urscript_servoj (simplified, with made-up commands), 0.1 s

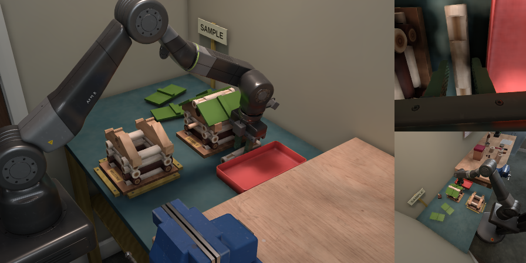R joints 10 57 60 12 65 -16, 664 -133 28, 0 19 -98, 0 -98 -19, 31. Torso joints 447. Base. Camera -93 -884 743, 52 67 -52, 79 -62 -1
servoj([0.1820, 0.9894, 1.0535, 0.2092, 1.1374, -0.2772])
rq_move(182)
set_torso([0.447])
set_base([0.000, 0.000, 0.0000])

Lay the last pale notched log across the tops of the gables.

servoj([0.1795, 0.9980, 1.0582, 0.2108, 1.1232, -0.2776])
set_base([0.000, 0.000, -0.0003])
